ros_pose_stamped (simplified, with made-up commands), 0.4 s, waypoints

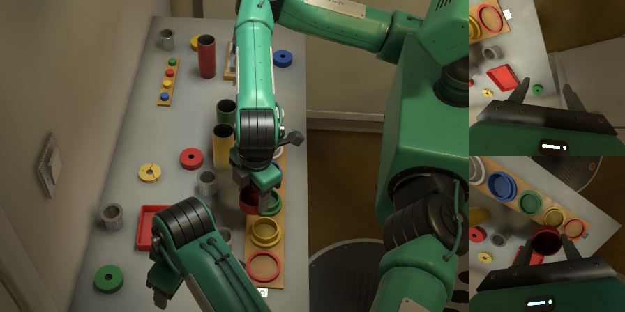R 392 132 139, 0 0 -100, -77 63 0, 58. L 474 400 210, 17 -4 -99, 25 97 0, 71. Camera 267 815 1085, 15 -63 -76, -97 -24 1
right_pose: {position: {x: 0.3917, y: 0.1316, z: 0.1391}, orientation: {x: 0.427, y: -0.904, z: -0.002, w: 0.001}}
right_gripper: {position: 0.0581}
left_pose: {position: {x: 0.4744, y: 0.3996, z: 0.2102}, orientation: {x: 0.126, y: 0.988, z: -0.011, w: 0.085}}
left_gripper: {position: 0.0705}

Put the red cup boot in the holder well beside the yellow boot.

right_pose: {position: {x: 0.3520, y: 0.2071, z: 0.0935}, orientation: {x: 0.460, y: -0.888, z: -0.002, w: -0.002}}
right_gripper: {position: 0.0525}
left_pose: {position: {x: 0.4743, y: 0.3998, z: 0.2102}, orientation: {x: 0.127, y: 0.988, z: -0.011, w: 0.085}}
